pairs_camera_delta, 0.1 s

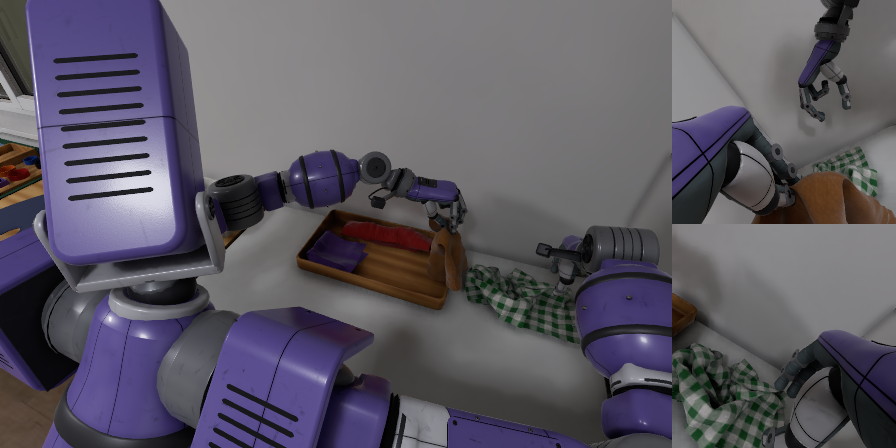R 435 108 681, 8 72 69, 46 -64 62, 40, tips 15 19 124, 24 74 125, 6 75 125, -10 40 66. L 259 5 776, 49 74 46, -85 30 43, 0, tips 11 -37 125, 25 -45 124, 4 -49 126, -10 -44 55. Base. Camera 1468, -3 -79 -61

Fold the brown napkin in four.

R: position x=+19 y=+2 z=-4 rotation rx=-0.8 ry=+3.3 rz=+3.1 grip=+1 thumb thumb_x=+0 thumb_y=+0 thumb_z=+0 middle middle_x=+0 middle_y=+1 middle_z=+0 ring ring_x=+0 ring_y=+0 ring_z=-1 | L: position x=+24 y=-1 z=+3 rotation rx=+0.0 ry=-1.3 rz=-2.4 thumb thumb_x=+7 thumb_y=-25 thumb_z=-10 index index_x=-5 index_y=+8 index_z=-4 middle middle_x=+1 middle_y=+11 middle_z=-6 ring ring_x=+0 ring_y=+0 ring_z=+0 | base forward=+0 left=+0 turn_left=+0.0
